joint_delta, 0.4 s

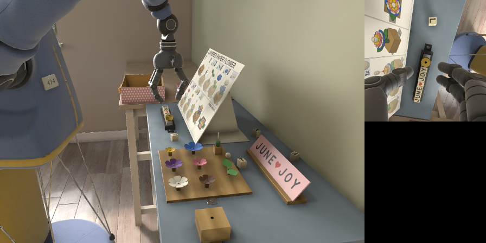R joints 128 12 -106 122 -63 27 4, 533 98 932, 0 0 -100, -95 -30 0, 49, tips 0 -37 176, 15 35 178, -15 35 178. Torso joints 500. Camera 590 -907 1235, -1 93 -38, 100 1 0

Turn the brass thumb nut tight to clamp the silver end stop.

done
